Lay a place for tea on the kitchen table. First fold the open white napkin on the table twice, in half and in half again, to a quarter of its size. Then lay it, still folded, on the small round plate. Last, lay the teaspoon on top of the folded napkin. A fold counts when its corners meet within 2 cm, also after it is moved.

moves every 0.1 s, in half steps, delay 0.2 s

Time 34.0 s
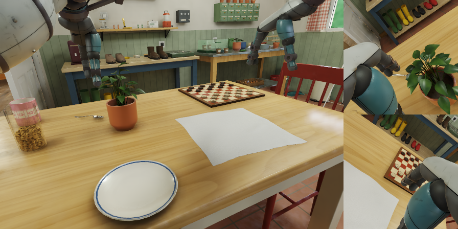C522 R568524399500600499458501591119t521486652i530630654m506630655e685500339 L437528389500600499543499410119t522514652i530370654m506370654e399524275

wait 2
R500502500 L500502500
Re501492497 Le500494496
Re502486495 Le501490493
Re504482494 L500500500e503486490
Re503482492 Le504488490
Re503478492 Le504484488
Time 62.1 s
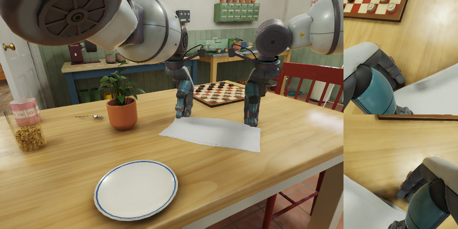C522 R556569391486591460529542586058t521516654i530594655m506596655e658480341 L501569410487591460471458414060t521485654i530404655m506404655e465485305

R510500524i500515499m500507500 L507498523i500488500
R514492540i500514499m500505500 L513490538i500489500m500497501e538462534
R516466545i500512500 L516462545500502500500i500490500e528436543
R509438539500498500500i500507500m500499500 L516434541502504499500m501500500e509426539
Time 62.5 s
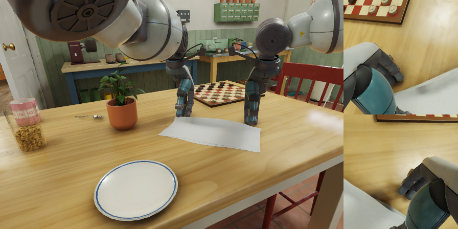C522 R558568395486591460529542586073t521512653i530606653m506605654e658480342 L502568414487591460471458414071t521488653i530396654m506397654e469481309

R493432514506486500500i500495501 L515432516507516497500i500503501m500501500e472444516
R476450484513472499500i500491501 L516450487510528492500i500506501e444480490
R466470468517466500500i500491501 L514472471511534489500i500506500e436508474
R461482468516464502500 L515482472513534488500i500504500e441516470
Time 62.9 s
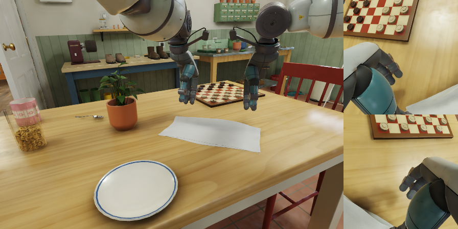C522 R558557400489592462523540589075t521512653i530610654m506604654e659475343 L505557419485592464463461416073t521488653i530392655m506397655e469471314

R462488470516464502500 L516488474513534488500
R466492468515466500500 L517492472510534487500
R465490467515466500500 L516490470510536487500
R464486469516466502500 L514488471513536488500
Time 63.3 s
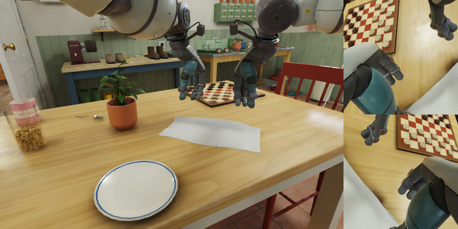C522 R549553392499596473495527596071t521512653i530604655m506604654e660474343 L509553413485596478437473427070t521488653i530397655m506397655e454474307

R464490469516466502500 L514490471513534488500
R467492470514466503500 L513492473511534489500
R469494471512464504500 L514496477507536491500
R470496473512464502500 L516496481507536491500
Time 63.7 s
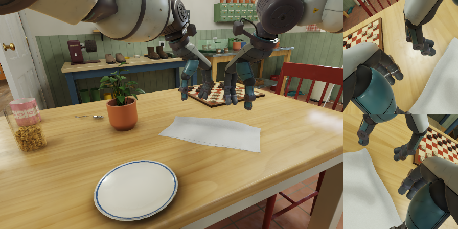C522 R542551386503599485470515594071t521512653i530604655m506604654e660474343 L512551407489599491418485445070t521488653i530397655m506397655e447478301

R473502476510464503500 L517500483505536491500e506506500
R474504478506464504500 L514506486501536493500e516502509
R477506481504464505500 L514506492500538494500e526500517
R481510484501462504500 L515512494499538496500e534502521
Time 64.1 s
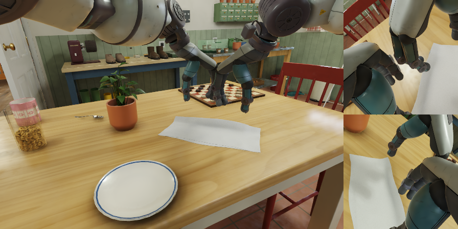C522 R536550382504600493448508585071t521512653i530604655m506604654e661474343 L515550404492600497406492466070t521488653i530397655m506397655e447480300

R480510487501462504500 L514510497499538496500e537498522
R480508487501462504500 L514508497500538496500e541494522
R480510482501464504500 L512512493500536496500
R481508484502464506500 L515510494501536497500
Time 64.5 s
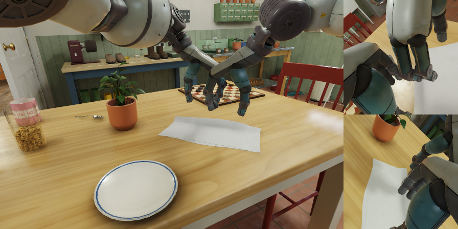C522 R531553378504600497423505564071t521512653i530604655m506604654e661472344 L519552403496600499400496497070t521488653i530397655m506397655e456480305

R481510484502464506500 L515510494499536498500
R481510486501466504500 L515510494499536496500
R484508491501472504500 L511508496499528496500e539486521
R489506494501480502500 L507506497500520500500e525482518
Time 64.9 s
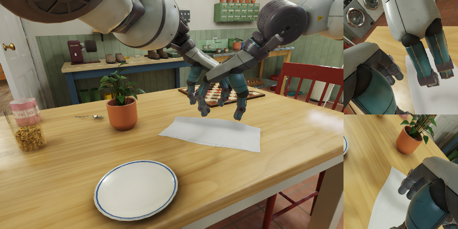C522 R527554375501600500409501542071t521512653i530604655m506604654e659470346 L522554401500600500403500524070t521488653i530397655m506397655e466478309

R493502494501490502500 L502502499500510500500
hold
hold
hold
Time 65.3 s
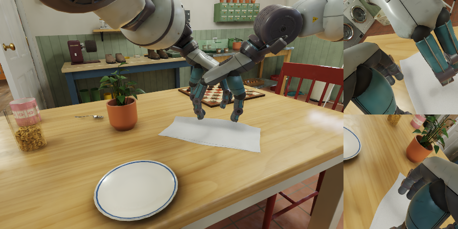C522 R525555374500600500406500533071t521512653i530604655m506604654e658469347 L523555401501600500406501533070t521488653i530397655m506397655e469476312

hold
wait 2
R499500498 L499500498
hold
hold
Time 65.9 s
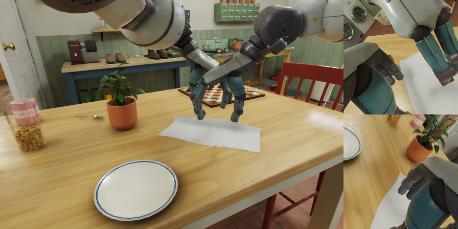C522 R525555374500600500406500533071t521512653i530604655m506604654e658470347 L523555401500600500406501533070t521488653i530397655m506397655e469476311

L500500500
hold
R494508502 L503510497501502502500
R487522510499504498500 L510524492501506502500
R478538515499508498500 L517540489500508500500
R475548519500508500500 L517550489500508500500
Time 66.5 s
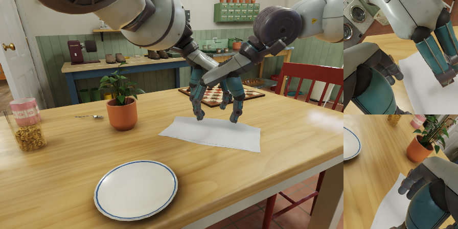C522 R524556374500600500406500533071t521512653i530604655m506604654e658470347 L523557400500600500406500534070t521488653i530397655m506397655e469476311

R480552515501506502500 L514552492500506500500
R492550507 L507548495
R499538503 L502536499
R500528500 L502526499
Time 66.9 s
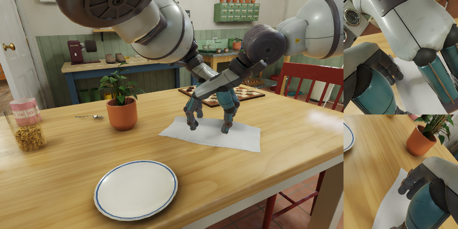C522 R520567377500600499408500538071t521512653i530604655m506604654e652476347 L526567398500600500408500538070t521488653i530397655m506397655e475480311

R499520498 L500518500
R499516498 L500514500
R500510500 L500510500
R502512499 L500510500
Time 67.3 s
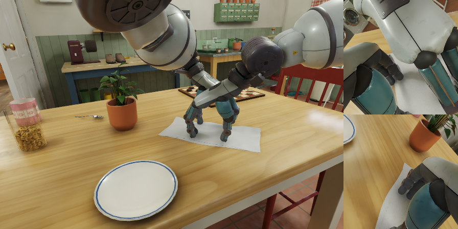C522 R520572377500600500408500538071t521512653i530603655m506603654e650480346 L526572398500600500408500538070t521488653i530397655m506397655e481482312

Rt500501501 L500512500
Lt500499500i500499500m500499500
Rt501501501
Rm500500501
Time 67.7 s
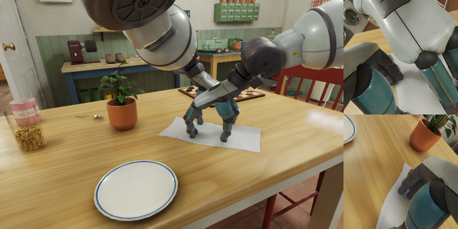C522 R520572377500600500408500538071t521512653i530603655m506603654e649480346 L527572398500600500408500538070t521489653i530398655m506398654e482482312

Rt501501500 Lt500498500i500498500
Rt501503500i500496500m500497501 L498510501t500496500i500503500m500503500
R503508501t501504500i500495500m500495500 L498508501t500495500i500505500m500505500
Rt501505500i500495500
R501508502i500495500m500495500 L497506503t500495500i500505500m500505500
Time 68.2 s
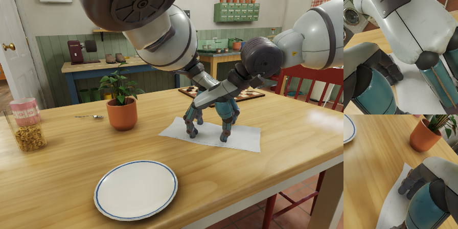C522 R520572377500600500408500538070t520512653i530602655m505603654e649480347 L527572398500600500408500538070t521489653i529399655m505399654e481482312

R501506502t501505500i500495500m500495500 Lt501495500i500505500m500505500
Ri500495500 Lt500495500i500505500m500505500
Rt501505500i500495500m500495500 Lt500495500i500505500m500505500
Rt501505500i500495500m500495500 L498506501t500495500i500505500m500505500
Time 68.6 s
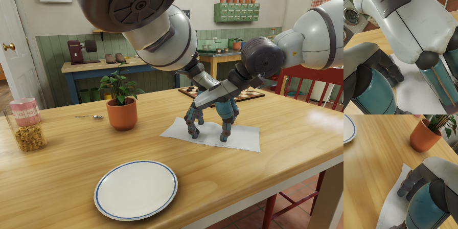C522 R520572377500600500408500538063t521514653i530596655m505598654e650480347 L527572398500600500408500538063t521486653i530402655m506404654e481482312

Rt501505500i500495500 Lt500495500i500505500m500505500
R500508500t501505500i500495500m500496500 Lt500495500i500505500m500505500
Rt500505500i500495500m500496500 L498508501t500495500i500505500m500505500
R500510500t500506500i500495500m500496500 Lt500495500i500506500m500505500
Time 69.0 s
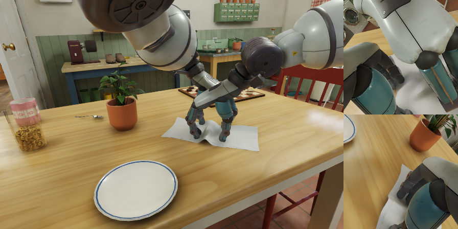C522 R520572377500600500408500538054t521517653i530590655m506592654e650480347 L527572398500600500408500538052t521481653i530407655m506411654e481482312

Rt501506500i500495500m500496500 L498510501t500495500i500506500m500505500
Rt501506500i500494500m500496500 Lt500495500i500506500m500505500
Rt501506500i500494500m500496500 Lt500494500i500506500m500505500
Rt501506500i500494500m500496500 Lt500494500i500506500m500505500
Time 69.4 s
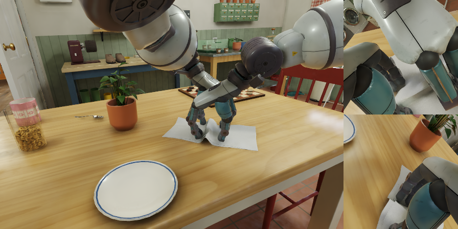C522 R520572377500600500408500538047t520520653i530586655m506588654e649480347 L527572398500600500408500538044t521478653i529412655m506416654e481482312

Rt501506500i500493499m500496500 Lt500494500i500506500m500505500
Rt501506500i500493499m500496500 Lt500494500i500506500m500505500
Rt501507500i500494500m500496501 Lt500494500i500507500m500505500
Rt501507500i500496500m500496500 Lt500493500i500507500m500505500
